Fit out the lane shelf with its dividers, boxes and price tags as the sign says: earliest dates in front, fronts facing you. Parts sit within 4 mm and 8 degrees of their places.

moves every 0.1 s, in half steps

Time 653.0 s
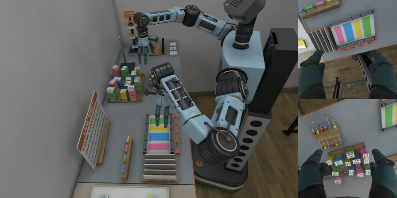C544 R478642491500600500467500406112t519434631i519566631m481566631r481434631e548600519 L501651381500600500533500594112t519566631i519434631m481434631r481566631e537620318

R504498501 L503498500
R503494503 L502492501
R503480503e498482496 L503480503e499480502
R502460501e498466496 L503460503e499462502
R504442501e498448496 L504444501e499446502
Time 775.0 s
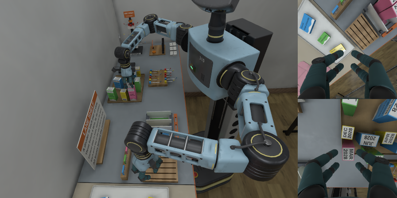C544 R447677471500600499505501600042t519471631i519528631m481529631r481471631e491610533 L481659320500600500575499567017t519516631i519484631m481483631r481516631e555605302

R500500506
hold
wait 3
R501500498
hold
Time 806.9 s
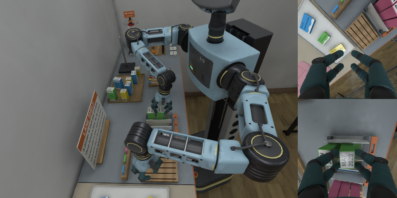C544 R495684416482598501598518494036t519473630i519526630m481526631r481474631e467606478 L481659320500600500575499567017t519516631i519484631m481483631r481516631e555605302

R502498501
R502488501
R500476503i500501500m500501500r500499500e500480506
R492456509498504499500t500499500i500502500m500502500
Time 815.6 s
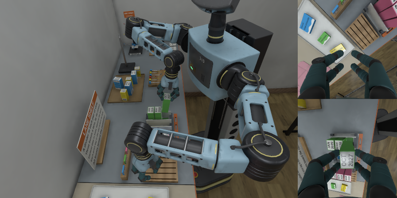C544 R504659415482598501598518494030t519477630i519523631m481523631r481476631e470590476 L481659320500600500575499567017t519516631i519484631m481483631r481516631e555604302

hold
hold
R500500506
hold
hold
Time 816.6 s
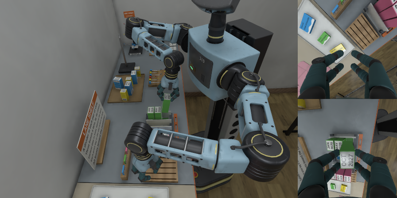C544 R504660416483598501598517495030t519477630i519523631m481523631r481476631e470591476 L481659320500600500575499567017t519516631i519484631m481483631r481516631e555604302

R503550503
R503570503e494526482
R503582503
R502586504
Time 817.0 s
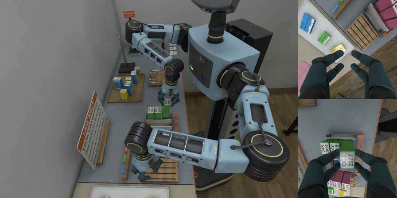C544 R504669416483598501598517495030t519477630i519523631m481523631r481476631e469594473 L481659320500600500575499567017t519516631i519484631m481483631r481516631e555604302

R502584504
R502568504
R503552503
R503534503
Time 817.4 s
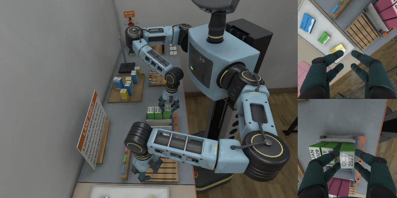C544 R504682416483598501598517495030t519477630i519523631m481523631r481476631e468600470 L481659320500600500575499567017t519516631i519484631m481483631r481516631e555604302

R503522503
hold
R500506503
hold
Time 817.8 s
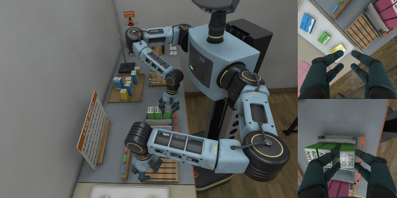C544 R504684416483598501598517495030t519477630i519523631m481523631r481476631e468602470 L481659320500600500575499567017t519516631i519484631m481483631r481516631e555604302

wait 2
Rt500504499i500493498m500494498r500506498
Rt500501500i500501500m500501500r500501500
Rt500498500i500502500m500502500r500498500
Rt500496500i500504500m500504500r500496500
hold
Ri500502500
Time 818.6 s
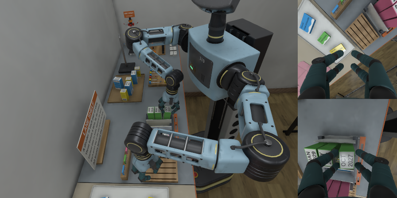C544 R504684416483598501598517495038t519473630i519527631m481527631r481473631e468602470 L481659320500600500575499567017t519516631i519484631m481483631r481516631e555604302

hold
Rt500499500i500501500m500501500
R503494503r500499500
R503484503i500501500
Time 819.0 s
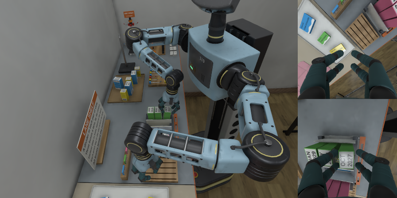C544 R505684416483598501598517495040t519472630i519528631m481528631r481472631e468602470 L481659320500600500575499567017t519516631i519484631m481483631r481516631e555604302

R498468506
R492448512
R475444529498500499500
R454454553500502497500
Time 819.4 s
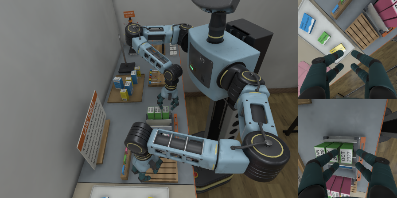C544 R502677418483599500598517495041t519472630i519528631m481528631r481471631e468599474 L481659320500600501575499567017t519516631i519484631m481483631r481516631e555604302

R432474576500504494500m500501500e506482631
R417494594500504494500e516494656
R407506605498506493500e534504663
R405512611501506493500
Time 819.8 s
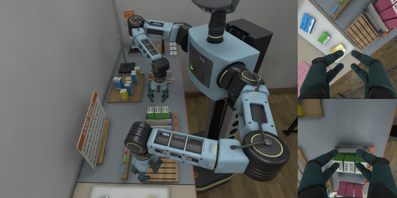C544 R489675432487599500599513493041t519472630i519528631m481529631r481471631e470597497 L481659320500600501575499567017t519516631i519484631m481483631r481516631e555604302

R404514612501506493500
R402514614501506493500
R401516615501506493500
R401516615500506494500
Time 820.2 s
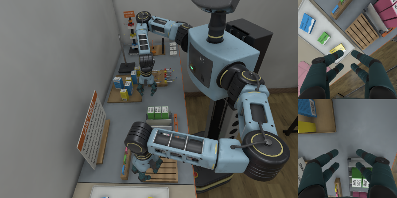C544 R476677447491600500599509490041t519472630i519528631m481529631r481471631e481601521 L481659320500600500575499567017t519516631i519484631m481483631r481516631e555604302

R401516615500506494500
R401516615501506493500
R401516615502506494500
R400516614502506494500
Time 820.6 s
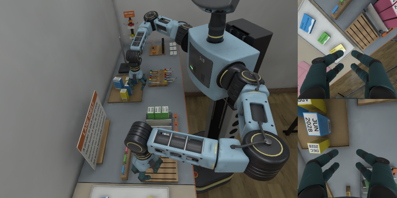C544 R460680465495600499599505487041t519472630i519528631m481529631r481471631e492606534 L481659320500600500575499567017t519516631i519484631m481483631r481516631e555604302

R401516613502506494500
R405516608502506494500e515502510
R418514596501506496500e506500505
R436510574e498498499
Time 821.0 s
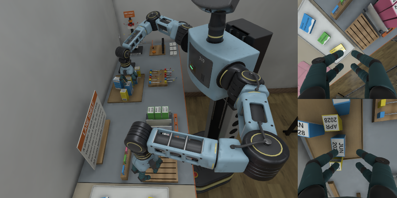C544 R443682483500600499599500483041t519472630i519528631m481529631r481471631e496607537 L481659320500600500575499567017t519516631i519484631m481483631r481516631e555604302

R457504550501502498500
R478502529
hold
hold
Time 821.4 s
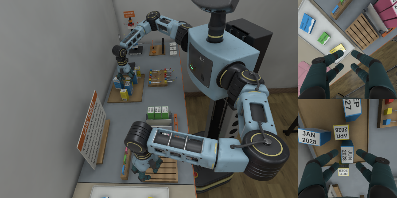C544 R439683488500600499598499483041t519472630i519528631m481529631r481471631e495607537 L481659320500600500575500567017t519516631i519484631m481483631r481516631e555604302

hold
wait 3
R503498497
hold
hold
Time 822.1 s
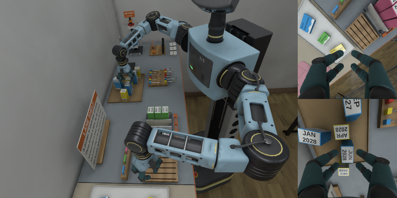C544 R439683488500600500599500483041t519472630i519528631m481529631r481471631e495607537 L481659320500600500575499567017t519516631i519484631m481483631r481516631e555604302

hold
hold
R501508498
R501518498
R501528498
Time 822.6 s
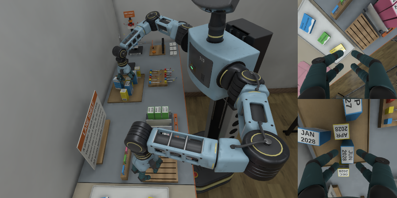C544 R439685488500600500599500483041t519472630i519528631m481529631r481471631e495607536 L481659320500600500575500567017t519516631i519484631m481483631r481516631e555604302

R503534500t500504500i500495500m500496500r500504500
R503532500
R502524501r500504500
R502514501t500501500m500498500
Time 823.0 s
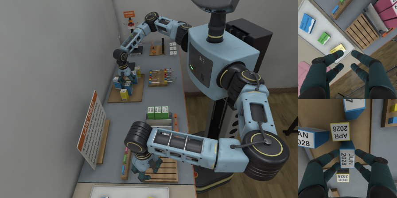C544 R439689488500600500599500483034t519475631i519525631m481526631r481475631e494608535 L481659320500600500575499567017t519516631i519484631m481483631r481516631e555604302

Rt500504500i500493499m500493499r500507499
Rt500507498i500488496m500488497r500511497
Rt500507498i500487496m500488497r500512497
hold
Ri500489497
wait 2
R503484500
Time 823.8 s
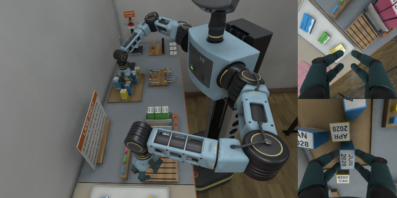C544 R439690488500600500599500483031t519476630i519523630m481524630r481477630e493608535 L481659320500600500575499567017t519516631i519484631m481483631r481516631e555604302

R504464495500498500500
R506428490500490500500
R508398481500482500500
R515376470500472500500
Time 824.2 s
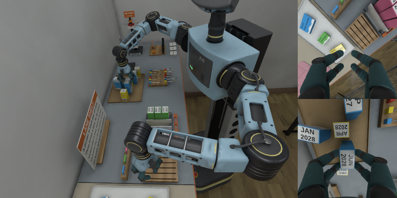C544 R440681486500600500599500487031t519476630i519523630m481524630r481476630e495607536 L481659320500600500575499567017t519516631i519484631m481483631r481516631e555604302

R518370460500462500500
R525386443500446500500
R532410422500428500500
R541440403501408498500e460466463
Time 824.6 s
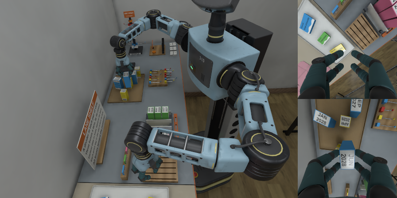C544 R442664480499600500600501507031t519476630i519523630m481524630r481476630e494604536 L481659320500600500575499567017t519516631i519484631m481483631r481516631e555604302

R547462387501392498500e451464453
R550476380500384500500e444464439
R553482374498380499500e442466432
R553484374498380499500e442468424
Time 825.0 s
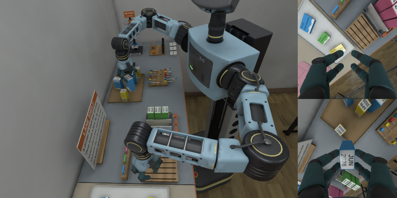C544 R450658460500600501575500567031t519476630i519523630m481524630r481476630e486598527 L481659320500600500575499567017t519516631i519484631m481483631r481516631e555604302

R554486372498380499500e442470417
R554486372498380499500
R554486372498378499500
R554486372498378499500
